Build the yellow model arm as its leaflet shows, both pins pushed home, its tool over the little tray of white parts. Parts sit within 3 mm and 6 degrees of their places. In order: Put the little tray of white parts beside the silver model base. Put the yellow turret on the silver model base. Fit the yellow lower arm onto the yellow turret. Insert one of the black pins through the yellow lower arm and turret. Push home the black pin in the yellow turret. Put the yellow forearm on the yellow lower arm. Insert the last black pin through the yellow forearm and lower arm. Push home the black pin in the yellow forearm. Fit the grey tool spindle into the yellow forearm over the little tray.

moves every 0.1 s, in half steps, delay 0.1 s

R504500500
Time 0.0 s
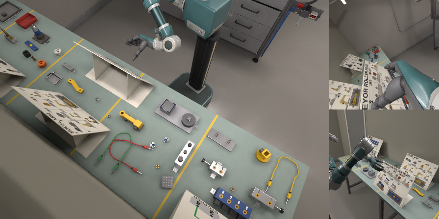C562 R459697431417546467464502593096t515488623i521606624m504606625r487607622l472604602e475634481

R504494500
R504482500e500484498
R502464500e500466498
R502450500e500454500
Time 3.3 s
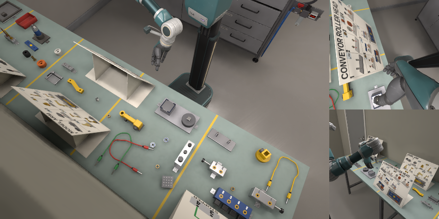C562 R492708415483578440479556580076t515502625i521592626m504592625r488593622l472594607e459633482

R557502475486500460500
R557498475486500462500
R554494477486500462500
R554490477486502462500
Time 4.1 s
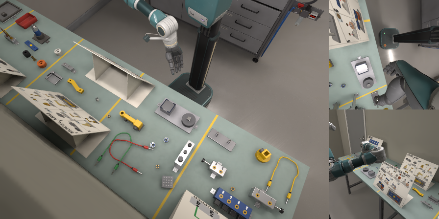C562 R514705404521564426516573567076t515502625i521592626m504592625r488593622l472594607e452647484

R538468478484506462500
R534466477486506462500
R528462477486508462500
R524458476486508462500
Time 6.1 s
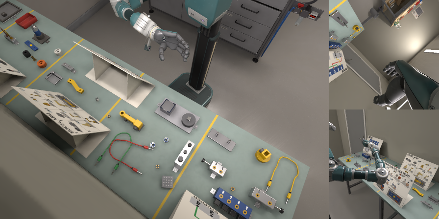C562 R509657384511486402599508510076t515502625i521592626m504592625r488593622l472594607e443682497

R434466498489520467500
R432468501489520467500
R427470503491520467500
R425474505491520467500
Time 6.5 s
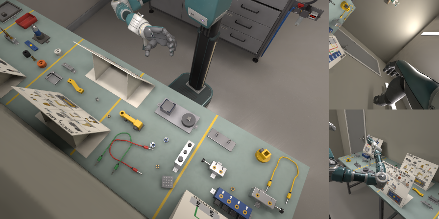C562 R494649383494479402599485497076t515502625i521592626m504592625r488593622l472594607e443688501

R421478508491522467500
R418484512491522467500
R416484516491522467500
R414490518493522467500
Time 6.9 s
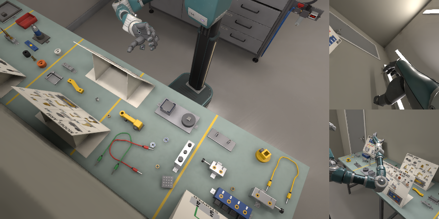C562 R477644385474477406591462484076t515502625i521592626m504592625r488593622l472594607e444694506

R411494521493522467500
R409498525493524467500
R407504529493524467500
R409506531493524467500
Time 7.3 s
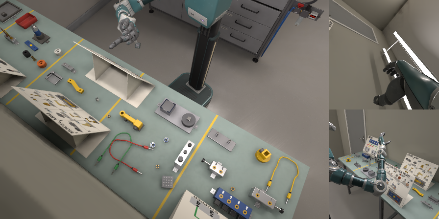C562 R457644389455482413576441473076t515502625i521592626m504592625r488593622l472594607e444698512

R406512535493524467500
R408516539495524469500
R408522541495524469500
R409524545495526469500e501508534
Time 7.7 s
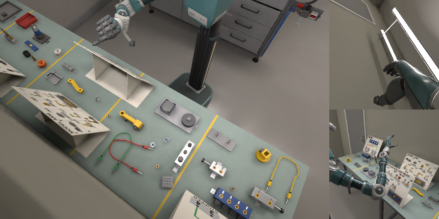C562 R436647397438491422555424465076t515502625i521592626m504592625r488593622l472594607e444702518

R411530549497526468500
R412532554497524470500
R416532556499524470500
R418530556499524468500
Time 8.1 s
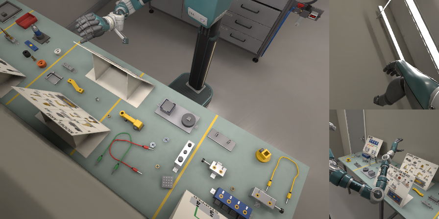C562 R416653407425504434531414460076t515502625i521592626m504592625r488593622l472594607e444704525

R424518559501520468500e490474543
R426508561503516466500
R429490565506512464500
R431478564506508462500
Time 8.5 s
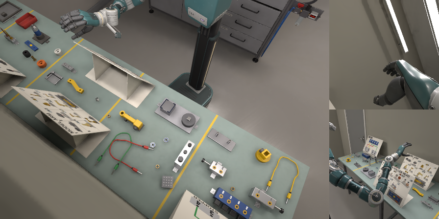C562 R399658419420523445505410457076t515502625i521592626m504592625r488593622l472594607e443700534

R433470564506506460500
R440468560508504463500
R464476541504502476500
hold
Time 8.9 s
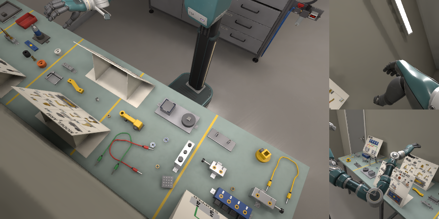C562 R385655432426546450479414453076t515502625i521592626m504592625r488593622l472594607e440686543

R504500498500500498500
hold
hold
R475484526504500484500
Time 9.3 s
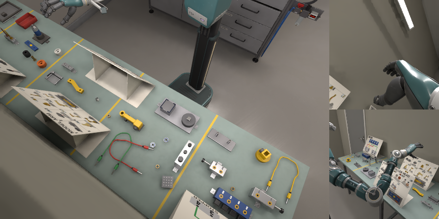C562 R383654434428549451475416452076t515502625i521592626m504592625r488593622l472594607e440684544

R447472551505502468500
R431462570506504462500
R435466564508504463500e497444510
R444468555507502467500
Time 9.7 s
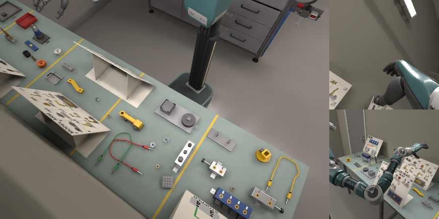C562 R375650442437562453460423450076t515502625i521592626m504592625r488593622l472594607e439677547

R455472544505502472500
R469482531502502480500
R482486520501502486500
R493492509
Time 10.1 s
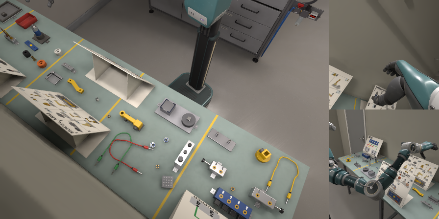C562 R364646452451575457445434448076t515502625i521592626m504592625r488593622l472594607e438669546

hold
R504498500
hold
hold
hold
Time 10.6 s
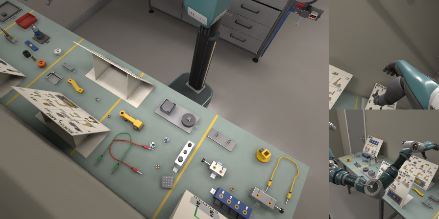C562 R363645453453577457443436448076t515502625i521592626m504592625r488593622l472594607e438668545

hold
R508496501
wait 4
B501502504
B504505512
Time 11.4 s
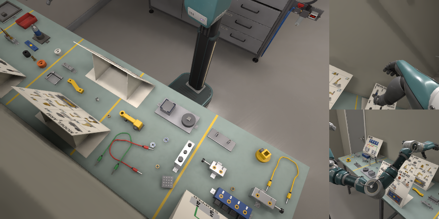C562 R364645453453577457443436448076t515502625i521592626m504592625r488593622l472594607e438668545

R506498497 B507510523
B511514534
B514519544
B517523553
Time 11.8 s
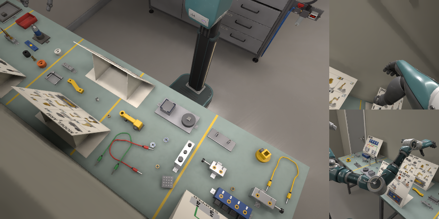C562 R368645438455577455446436445076t515502625i521592626m504592625r488593622l472594607e437668534

B519527561
B521529568
B522532574
B523535580
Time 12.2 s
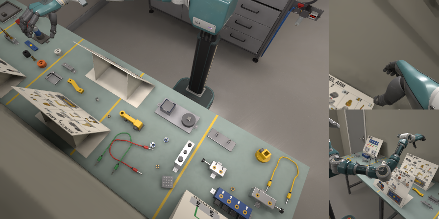C562 R385645394463577448456436437076t515502625i521592626m504592625r488593622l472594607e438668500

B524537584
B525537586
B526538586
B526538586
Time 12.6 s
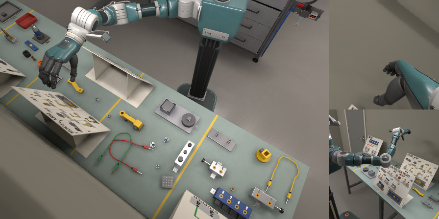C562 R421645340476577441471436428076t515502625i521592626m504592625r488593622l472594607e447668455

B525537584
B524535581
B522533576
B521530570
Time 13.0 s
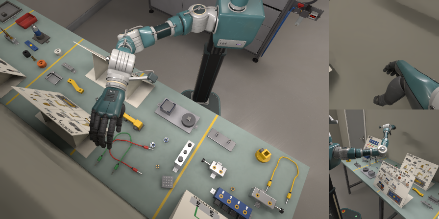C562 R470645293491577437489436424076t515502625i521592626m504592625r488593622l472594607e468668412

B519527563
B517524556
B514520547
B512516537
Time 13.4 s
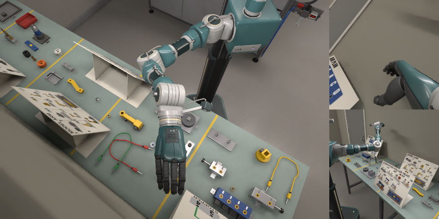C562 R514645267503577436503436423076t515502625i521592626m504592625r488593622l472594607e491668383

B509511526
B505507516
hold
hold
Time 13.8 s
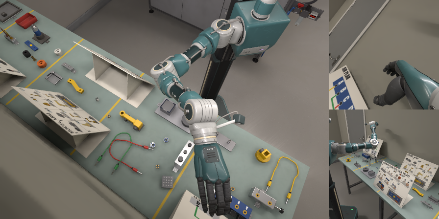C562 R536645258508577437510436423076t515502625i521592626m504592625r488593622l472594607e503668372

hold
hold
hold
hold
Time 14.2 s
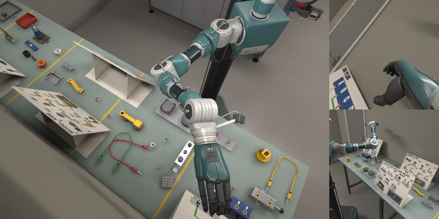C562 R536645258508577437510436424076t515502625i521592626m504592625r488593622l472594607e503668372

hold
hold
R499492506504500498500
R497488506508500497500
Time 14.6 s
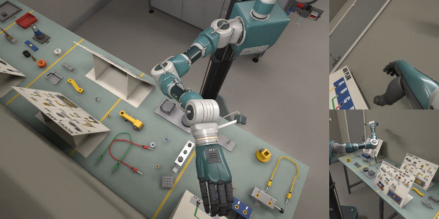C562 R536645258508577437510436424076t515502625i521592626m504592625r488593622l472594607e503668371

R491486511515502493500
R482494516519502492500
R471506525523502488500
R463528531527502487500
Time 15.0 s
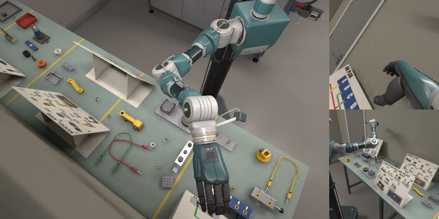C562 R534643259511582444507443418076t515502625i521592626m504592625r488593622l472594607e504665370

R458554534527502489500
R456576534527502491500
R457592532525502490500
R459600532521502490500
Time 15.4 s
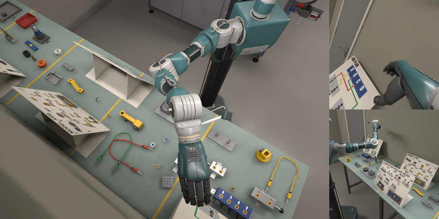C562 R526654266517590460502459409076t515502625i521592626m504592625r488593622l472594607e501666374

R463604532519502490500
R465604531519500492500
R467606527519500492500e476516538
R472610523517502494500
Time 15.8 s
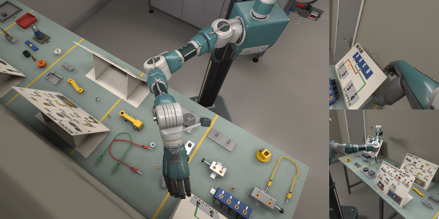C562 R518675272523593473498473404076t515502625i521592626m504592625r488593622l472594607e494672382

R476610520515502493500
R480612518515500493500
R483612514513500495500
R487614511511502495500
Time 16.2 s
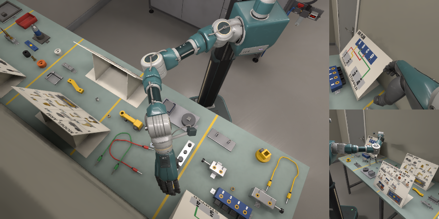C562 R512698276528595484496484401076t515502625i521592626m504592625r488593622l472594607e491675389

R491614509511502495500
R491616509511500495500
R493616507510500497500
R495612506508500497500e514528485
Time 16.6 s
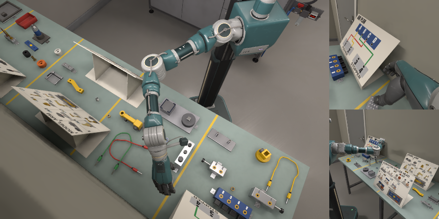C562 R510721278531595491495492400076t515502625i521592626m504592625r488593622l472594607e491680390

R497600506508502497500e516530483
R498584504506502497500e518532482
R500566504506500499500
R500546504
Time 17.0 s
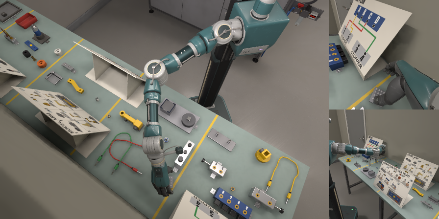C562 R509743279534594496495498400076t515502625i521592626m504592625r488593622l472594607e493686387

R502522504502500500500
R502506504
hold
hold
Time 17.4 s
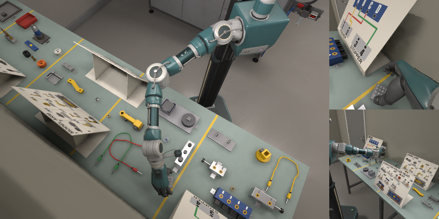C562 R508749280534594498495500400076t515502625i521592626m504592625r488593622l472594607e495689386

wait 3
Rt500498500i499502500m500494499r500498500
Rt500494500i498506500m500474491r500483497l501492502
Rt500490499i496510499m501459473r501456480l503470501
Rt500489498i495510498m502463458r502454460l507447480
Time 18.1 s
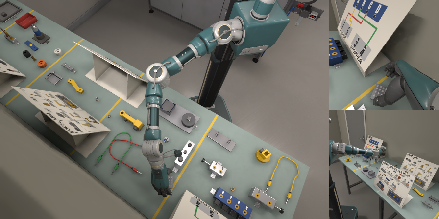C562 R508749279534594498495500400073t515497625i519597626m504573619r488580620l473588609e495689386

Rm502481464r502470451l506456455
Rm501493479l502481456
Rm500498491l500500475
Rm500499496r500501497l500501494
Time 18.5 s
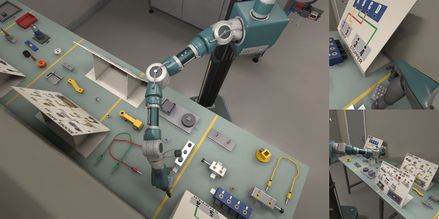C562 R508749279534594498495500400071t515488623i515605624m506544577r490540568l478538565e495689386

Rt500504501i500496501r500500498l501500497
R500508504t500511502i500489502
R495522508
R491542511t500507501i500493501
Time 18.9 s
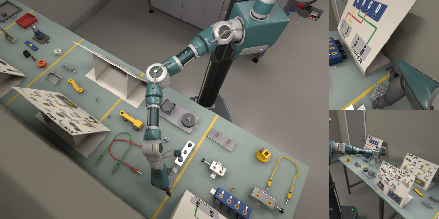C562 R508750280534594498495500400060t515495624i515597625m506544574r490540566l479539560e495689386

R488558515t500504500i500496500
R491562513t500505501i500495501m500500499l500500499
R493558511t500499500i500501500m500500499
R495540506498502502500t500502500i500498500
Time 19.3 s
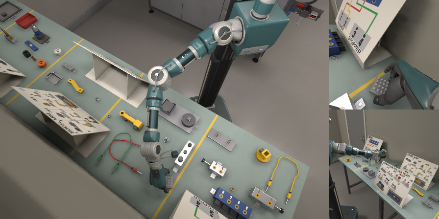C562 R505762282534594499495500400051t515502625i515591626m506544574r490540566l479539559e497694386

R502524504t500511500i500489500m500500498r500501498l500500499
R502508502t501521500i501479500m500500497r500500497l501500497
Rt500497499i500505499m500500501r500500501l500500501
hold
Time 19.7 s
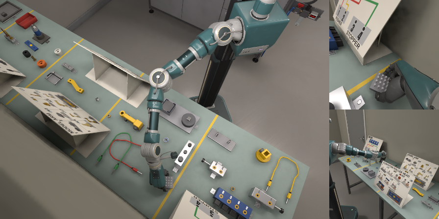C562 R505767282534594497494499400034t516512625i515580626m506544571r490540564l479539557e498697386

Rt499488499i499514499l500500502
Rt500495500i500504500
R502498504t500505500i500495500
R502502504t500512500i500489500
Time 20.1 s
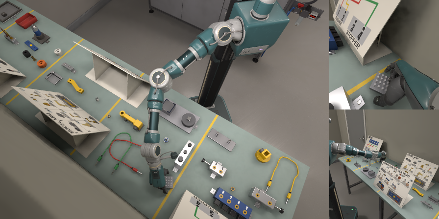C562 R505767282534594498494500400053t515501624i515593626m506544574r490540566l478539560e498697386

R502506504t500511500i500489500
Rt500511500i500489500
Rt500510500i500489500
Rt500504500i501497500
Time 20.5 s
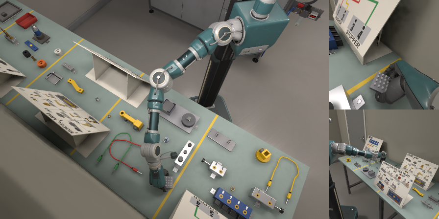C562 R505768282534594498494500400035t515512625i515580626m506544574r490540566l478539560e499697386

Rt500512499i501489499m500500498r500501498l501500498
Rt501521496i502480496m500500497r500500497
Rt501523496i502479496m500500497r500500497l501500497
Rt501525495i503476495m500500497r500500497
R502500502m500500497r500500497l501500497
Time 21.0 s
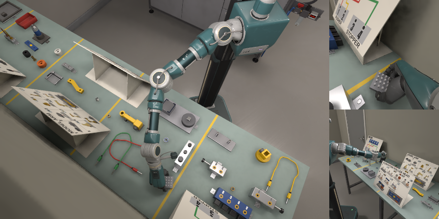C562 R505768282534594498494500400033t516513624i515578625m506544571r490540563l479539557e499697385

Rm500500497r500500497
Rm500500497r500500497l500500498
Rm500500497r500501497l500500498
R502496502
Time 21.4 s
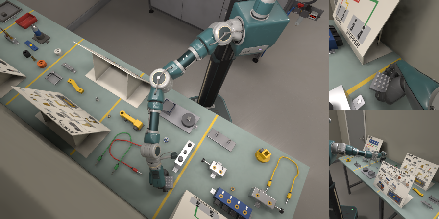C562 R505768282534594498494500400033t516513624i516578626m506544567r490540559l479539554e499698385

R502488502m500500497r500501498l500501498
R502470502
R502450502
R502428500m500501499r500501499l500501499
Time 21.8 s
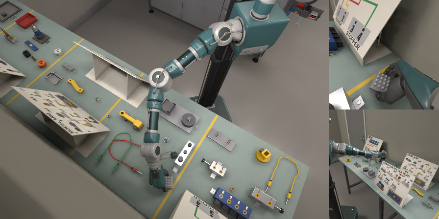C562 R505764282534594498494500400032t515514624i516579626m506544564r490541557l478540552e498696386

R502410498
R501396494e486456499
R501390490i501476495r499501499l500501500
R503388490
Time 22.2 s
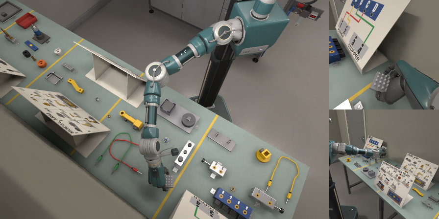C562 R505746280534594497494499400033t515514624i516579626m506545563r490542556l478541551e494689388

R507388493
R514392503
R523400516500498498500
R535420536
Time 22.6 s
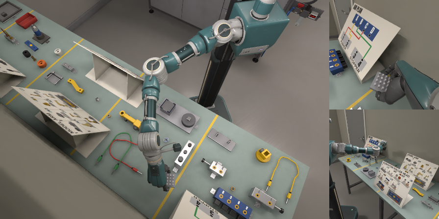C562 R506725279534594497494499400033t515514624i514578625m506545563r490543556l478542551e492682387

R545438551
R553460570
R560478584
R563494593
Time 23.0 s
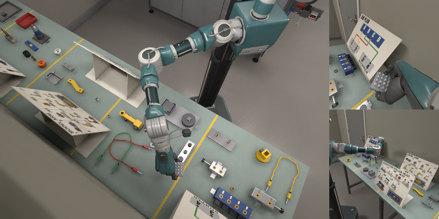C562 R515714290534594498495499400033t515514624i514578625m506545563r490543556l478542551e487676396

R563502597
R559512596
R557520596
R555526596
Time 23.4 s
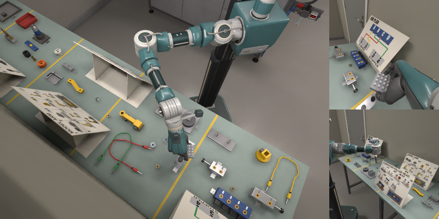C562 R527715309534594497495499400033t515514624i514578625m506545563r490543556l478542551e482666411

R551530595
R544528587e497468550
R537526574e500474538
R529518555e501482526
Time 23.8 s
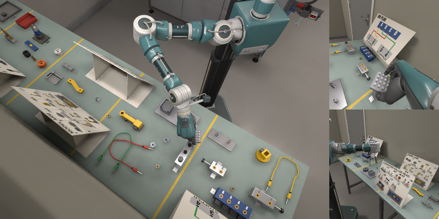C562 R536720327534594497495499400033t515514624i514578625m506545563r490543556l478542551e481657422

R520514540
R512506521
hold
R504500502502500500500
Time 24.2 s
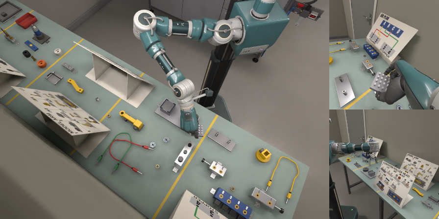C562 R539723334534594498495499400033t515514624i514578625m506545563r490543556l478542551e481654427

hold
hold
B499501498
B497504490
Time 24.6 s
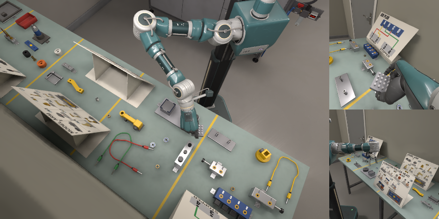C562 R540723334534594498495500400033t515514624i514578625m506545563r490543556l478542551e481654426

B493509476
B489516460
B485522446
B483527436
